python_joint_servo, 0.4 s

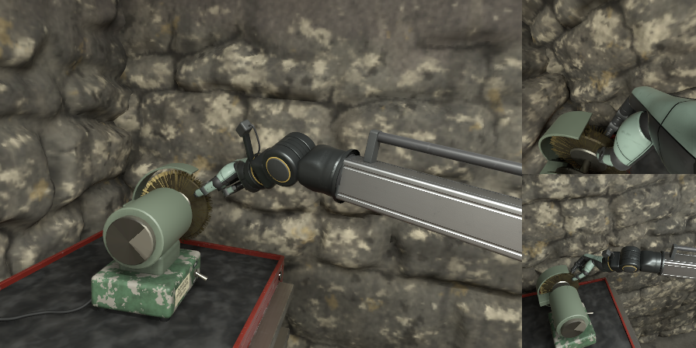R joints -69 96 152 222 -24 -35 95, 424 906 1136, -8 83 -55, 100 10 0, 8, tips 15 29 124, 16 60 125, 6 44 67, -10 41 58. Torso joints 651. Camera -298 611 1344, 95 23 -21, 25 -96 7
arm.servo_j([-1.196, 1.667, 0.152, 0.222, -0.421, -0.606, 1.664])
arm.gripper.move(0.008)
arm.move_thumb(0.015, 0.029, 0.124)
arm.move_index(0.016, 0.060, 0.125)
arm.move_middle(0.006, 0.044, 0.067)
arm.move_ring(-0.010, 0.041, 0.058)
torso.move(0.651)

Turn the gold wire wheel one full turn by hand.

arm.servo_j([-1.184, 1.604, 0.142, 0.211, -0.469, -0.470, 1.771])
arm.gripper.move(0.000)
arm.move_thumb(0.016, 0.043, 0.120)
arm.move_index(0.018, 0.047, 0.120)
arm.move_middle(0.006, 0.044, 0.064)
arm.move_ring(-0.010, 0.042, 0.056)
